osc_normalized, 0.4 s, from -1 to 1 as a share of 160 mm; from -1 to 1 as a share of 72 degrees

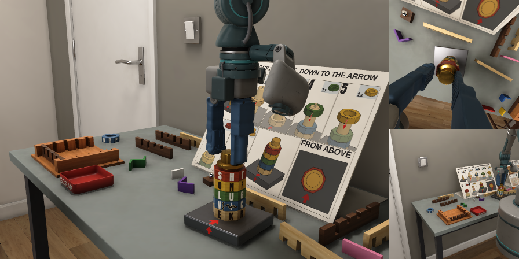R 611 -51 135, -1 -1 -100, 46 -89 0, 42. Base. Camera 421 -676 340, 18 95 -24, 98 -19 0

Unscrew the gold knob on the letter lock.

[0.000, 0.000, 0.000, 0.002, 0.000, 0.000, 0.96, 0.000, 0.000, 0.000]
